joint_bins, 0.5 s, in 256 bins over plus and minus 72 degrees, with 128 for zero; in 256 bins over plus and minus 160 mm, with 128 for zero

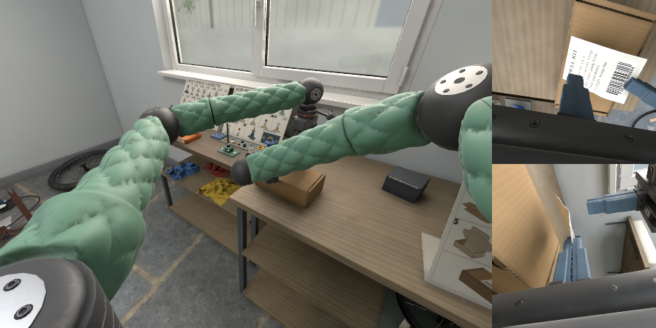R joints 109 -20 -124 84 -134 100 -143, 784 324 913, 93 -33 -17, 17 -1 98, 0. L joints 88 47 -81 88 88 -98 -53, 875 323 940, 0 0 -100, -100 7 0, 0. Torso joints 544. Base. Camera 137 60 1326, 69 50 -53, 58 -81 0

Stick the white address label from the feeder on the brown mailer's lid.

124 125 125 126 128 129 131 0 124 129 125 131 126 133 129 0 128 128 128 128
